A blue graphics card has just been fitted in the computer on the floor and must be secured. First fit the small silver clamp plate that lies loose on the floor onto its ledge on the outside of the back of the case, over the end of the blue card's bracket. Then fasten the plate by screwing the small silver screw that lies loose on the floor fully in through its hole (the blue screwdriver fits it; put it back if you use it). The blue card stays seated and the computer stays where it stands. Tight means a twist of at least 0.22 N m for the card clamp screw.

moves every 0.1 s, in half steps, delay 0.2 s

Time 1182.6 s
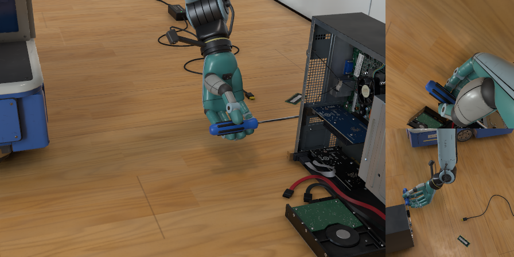C529 R524623481535524409488597521018t519538648i525574649m504573649r485572644l467570630e459486510

R502498504469500497500
R502506504466500491500
R502518504477498481500
R502526501492498474500
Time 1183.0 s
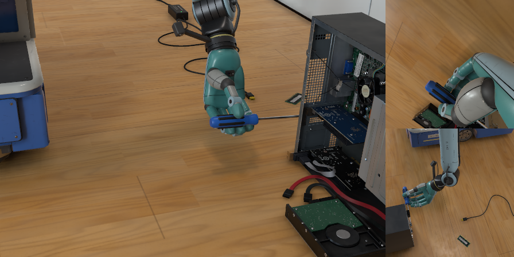C529 R524621481533513407486599509018t519538648i525574649m504573649r485572644l467570630e457493512

R503522499510496480500
R503510499524496491500
R503498499531496503500
R504490498534498509500
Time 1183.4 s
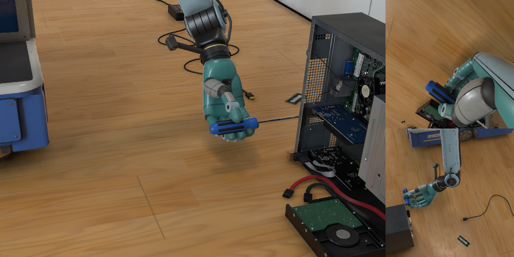C529 R524624481535510407495600509018t519538648i525574649m504573649r485572644l467570630e454497512

R504478500523500519500
R506468501509502524500
R504472505491502518500
R505482503477502507500t497519494r500499500
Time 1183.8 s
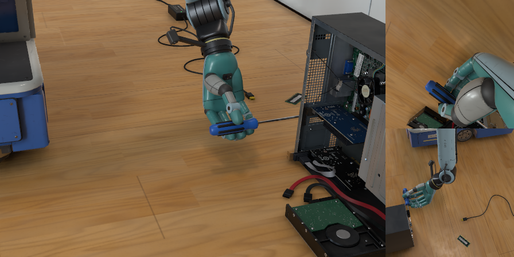C529 R524623481535525409488597522018t519538648i525574649m504573649r485572644l467570630e460486510

R502496504469500497500
R503504502466498491500
R502510504475498487500
R502514501486498484500
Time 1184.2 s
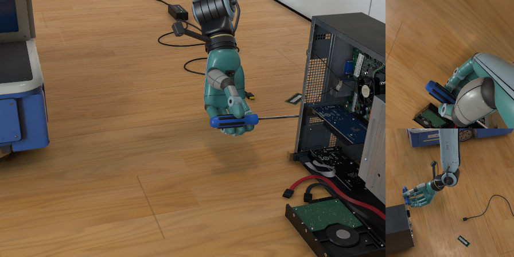C529 R524621481534513407486599509018t519538648i526574649m504573649r484572645l467570630e458492512

R502512501
hold
hold
hold
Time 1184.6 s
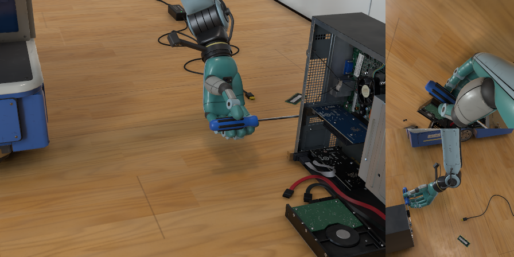C529 R524622481534506406492600503018t518538648i525574649m504573649r484572645l467570630e454499513

hold
R502492504500502504500
R503486507499504509500
R503484507509504512500
R504484505520504513500
